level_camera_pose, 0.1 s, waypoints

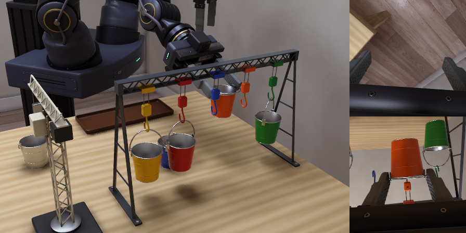R 96 280 694, 55 41 -73, 80 0 60, 56. L 92 269 1114, 0 100 0, 33 0 94, 110. Camera 426, 1 44 90, 100 -2 0
R524570424555541427580500560056 L523567528500600500533500594110

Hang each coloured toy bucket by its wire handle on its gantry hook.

R524570424555541427580500560054
